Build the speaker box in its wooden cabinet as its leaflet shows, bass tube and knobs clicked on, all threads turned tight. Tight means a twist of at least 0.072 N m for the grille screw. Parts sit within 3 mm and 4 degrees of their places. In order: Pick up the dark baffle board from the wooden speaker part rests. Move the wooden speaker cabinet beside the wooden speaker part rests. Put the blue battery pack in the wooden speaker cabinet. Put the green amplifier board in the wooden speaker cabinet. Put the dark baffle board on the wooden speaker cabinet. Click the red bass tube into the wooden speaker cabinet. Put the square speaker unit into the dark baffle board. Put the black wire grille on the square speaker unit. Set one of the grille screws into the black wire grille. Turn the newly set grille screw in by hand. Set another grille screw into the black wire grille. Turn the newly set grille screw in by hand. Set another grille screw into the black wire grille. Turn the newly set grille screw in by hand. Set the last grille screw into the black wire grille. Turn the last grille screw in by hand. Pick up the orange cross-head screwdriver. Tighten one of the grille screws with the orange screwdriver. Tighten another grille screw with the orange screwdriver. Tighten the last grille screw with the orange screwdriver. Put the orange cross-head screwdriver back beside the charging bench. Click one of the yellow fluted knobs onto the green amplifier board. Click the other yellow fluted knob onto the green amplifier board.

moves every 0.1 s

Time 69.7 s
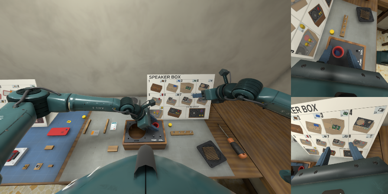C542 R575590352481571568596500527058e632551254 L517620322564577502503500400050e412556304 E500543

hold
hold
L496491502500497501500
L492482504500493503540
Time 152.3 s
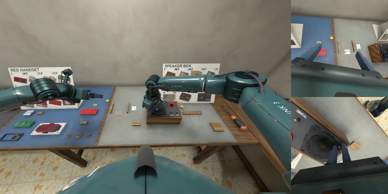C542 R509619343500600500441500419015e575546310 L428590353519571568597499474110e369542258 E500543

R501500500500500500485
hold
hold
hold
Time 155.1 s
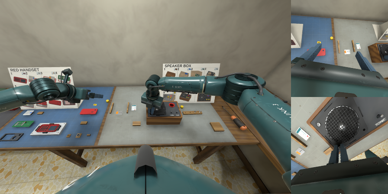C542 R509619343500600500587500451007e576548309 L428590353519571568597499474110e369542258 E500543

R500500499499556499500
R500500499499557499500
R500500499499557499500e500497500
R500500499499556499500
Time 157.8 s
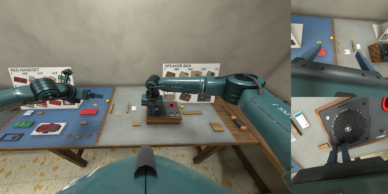C542 R509619343500600500600500504014e576548310 L428590353519571568597499474110e369542258 E500543

R500500500500443501500
R500500500501443501500
R499500500501444501500
R500500500501444501500
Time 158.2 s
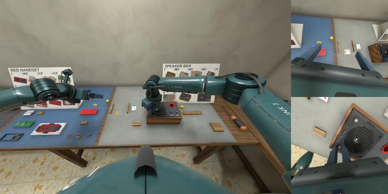C542 R509619343500600500564500576014e576547310 L428591353519571568597499474110e369542258 E500543

R500500500500443501500
R500500500500443500500
R499500500501443501500
R500500500501443501500e501496500
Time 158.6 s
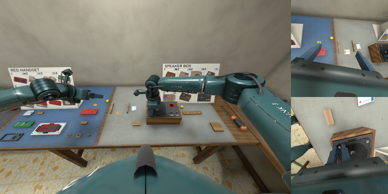C542 R509619343500600500497500600014e575547310 L428591353519571568597499474110e369542258 E500543

R500500500501444501500
R500500500500444501500
R500500500500444500500
R500500500501444500500
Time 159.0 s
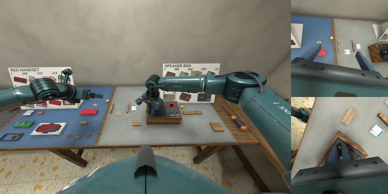C542 R509619343500600500418500557014e575546310 L428590353519571568597499474110e369542258 E500543

R500500500501443501500
R501500500501443501500
R500500500500443501500
R500500500500444500500
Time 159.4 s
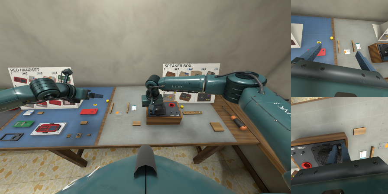C542 R509619343500600500403500477014e575546310 L428590353519571568597499474110e369542258 E500543

R500500500501444500500e498495501
R500500500501447501500
R500500500500466501500
hold
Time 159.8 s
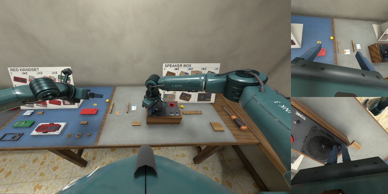C542 R509619343500600500440500420014e575545310 L428590353519571568597499474110e369542258 E500543

hold
hold
R500500500500500500486
hold
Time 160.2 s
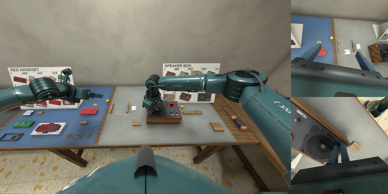C542 R509619343500600500442500419009e575545310 L428590353519571568597499474110e369542258 E500543

hold
hold
R500500500500513500500
R500500500500535499500
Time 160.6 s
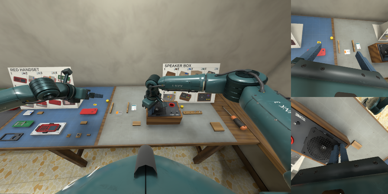C542 R509619343500600500431500428007e575545310 L428590353519571568597499474110e369542258 E500543

R500500500499550499500
R500500500499555499500
R500500500499557500500
R500500500500557499500
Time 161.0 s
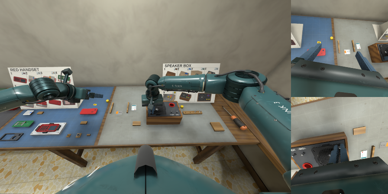C542 R509619343500600500400500501007e575545310 L428590353519571568597499474110e369542258 E500543

R500500500500556499500
R500500500499556499500
R500500500499557500500
R500500500500557499500
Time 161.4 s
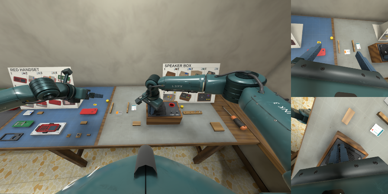C542 R509619343500600500433500575007e575546310 L428590353519571568597499474110e369542258 E500543

R500500500500556499500
R500500500499556499500
R500500500499557500500
R500500500499557499500
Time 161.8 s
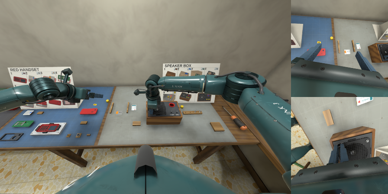C542 R509619343500600500510500599007e575546310 L428590353519571568597499474110e369542258 E500543

R500500500499556499500e499498500
R500500500499556499500
R500500500500557499500
R500500499500557499500
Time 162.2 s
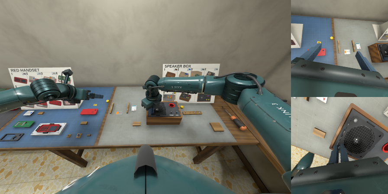C542 R509620343500600500580500559007e575547310 L428591353519571568597499474110e369542258 E500543

R500500499499556499500
R500500499499556500500
R500500499499556500500
R500500499499557499500
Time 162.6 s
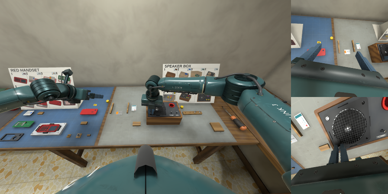C542 R509620343500600500598500481007e576548309 L428591353519571568597499474110e369542258 E500543

R500500499499557499500
R500500499499557499500e498499501
R500500499499556499500
R500500499499556499500
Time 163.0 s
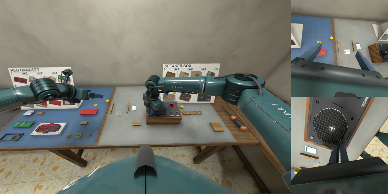C542 R509619343500600500552500415007e576548309 L428591353519571568597499474110e369542258 E500543

R500500500499556499500
R500500500499557500500
R500500500499544500500
R500500500500522500500
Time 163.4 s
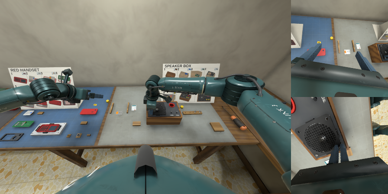C542 R509619343500600500485500401007e576549309 L428590353519571568597499474110e369542258 E500543

hold
R500500500500501500500
hold
hold
R500500500500500500510
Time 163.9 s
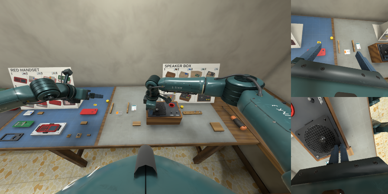C542 R509619343500600500483500402007e576549309 L428591353519571568597499474110e369542258 E500543

R500500500500500500507
hold
hold
hold
hold
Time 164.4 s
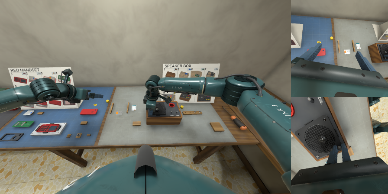C542 R509619343500600500483500402014e576549309 L428591353519571568597499474110e369542258 E500543

R500500500500487500500
R500500500500465500500
R500500500500449501500
R500500500500444501500
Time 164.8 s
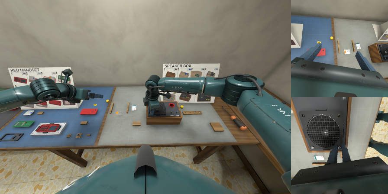C542 R509620343500600500536500407014e576549309 L428591353519571568597499474110e369542258 E500543

R500500500501444501500
R500500500501444501500e499495501
R500500500501443501500
R499499500501443501500
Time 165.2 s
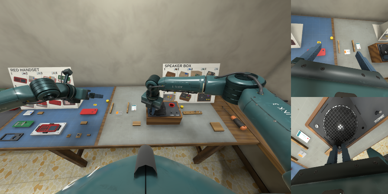C542 R509619343500600500593500463014e576547310 L428590353519571568597499474110e369542258 E500543

R500500500501443501500
R500500500501444501500
R500500500501444500500
R500500500501444500500
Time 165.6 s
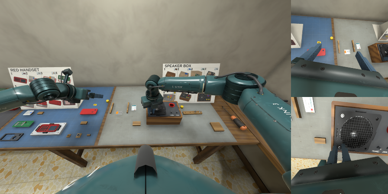C542 R509619343500600500590500544014e576547310 L428590353519571568597499474110e369542258 E500543

R500500500500443501500
R500500500500443501500
R500500500501444501500
R500500500501444501500e498497501
